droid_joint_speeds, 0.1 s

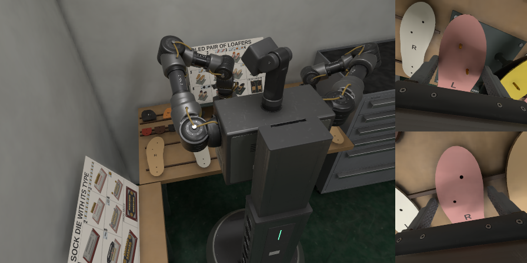R joints 99 52 -124 128 -65 -12 -17, 383 -341 18, 0 0 -100, -3 -100 0, 97. L joints 112 8 -108 123 -66 11 30, 397 63 149, 0 0 -100, 10 -99 0, 83. Torso joints 660. Base. Camera -607 326 1057, 71 -8 -70, -18 -98 -7

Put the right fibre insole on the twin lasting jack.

[0.00, 0.00, 0.00, -0.01, 0.00, 0.01, -0.01, 0.12, 0.00, 0.00, 0.00, -0.01, 0.00, 0.00, -0.01, 0.33, 0.000, 0.000, 0.000, 0.00]
